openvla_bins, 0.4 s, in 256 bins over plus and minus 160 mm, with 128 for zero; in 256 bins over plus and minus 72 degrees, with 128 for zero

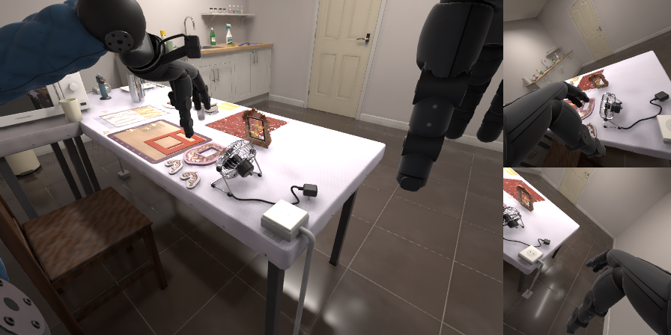R 142 -21 195, 0 86 51, 65 -39 65, 96, tips 17 -13 122, 29 106 124, 6 107 125, -18 107 121. L -113 -105 498, 14 74 66, -10 67 -74, 86, tips 17 4 124, 28 -98 124, 6 -98 125, -13 -40 67. Camera 1213, 0 -86 -51

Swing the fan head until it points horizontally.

128 128 128 128 128 128 255 128 128 128 128 128 128 128 128 128 128 128 128 152 146 184 144 95 101 227 128 129 128 128 128 129 128 128 128 128 128 128
